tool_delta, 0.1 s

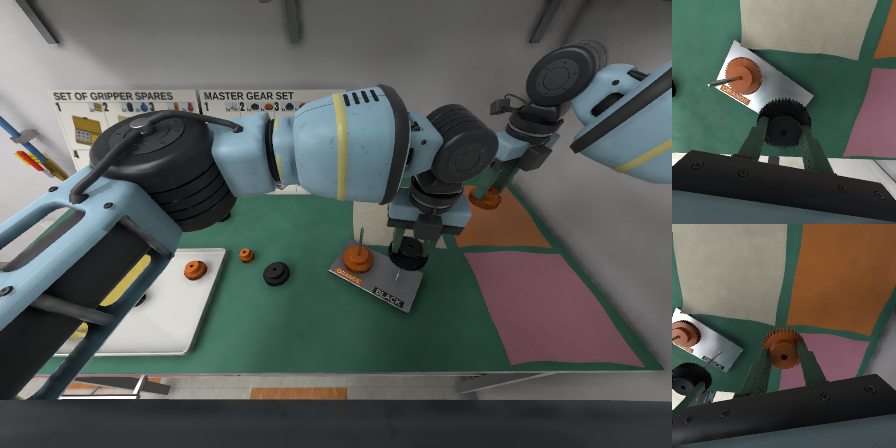R 319 303 362, 0 100 0, 94 0 34, 37. L 140 345 246, 0 100 -1, 98 -1 -17, 43. Base. Head 0 49. Camera 1312, 0 75 66, 100 0 0

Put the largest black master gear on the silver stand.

R500500500500500500464 L499500505500500500490 B500500500 E500500
